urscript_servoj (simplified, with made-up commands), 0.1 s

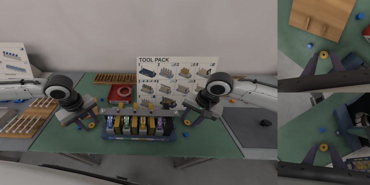R joints 82 49 -89 113 83 -87 -87, 417 -201 24, 0 0 -100, 48 88 0, 46. L joints 107 73 -120 134 84 -77 120, 316 289 23, 0 0 -100, 86 -50 0, 45. Torso joints 357. Base. Head 10 46. Camera 149 14 477, 69 12 -72, 17 -99 0
right: servoj([1.4300, 0.8518, -1.5584, 1.9679, 1.4458, -1.5202, -1.5200])
right: rq_move(164)
left: servoj([1.8730, 1.2743, -2.1011, 2.3362, 1.4704, -1.3377, 2.0940])
left: rq_move(165)
set_torso([0.357])
set_base([0.000, 0.000, 0.0000])
set_head([0.1698, 0.8008])

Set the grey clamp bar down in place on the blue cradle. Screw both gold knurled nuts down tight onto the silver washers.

right: servoj([1.4128, 0.8490, -1.5685, 1.9629, 1.4254, -1.5022, -1.5240])
left: servoj([1.8750, 1.2649, -2.1416, 2.3297, 1.4437, -1.3040, 2.1005])
set_torso([0.358])
set_base([0.000, 0.000, -0.0003])
set_head([0.1688, 0.8005])
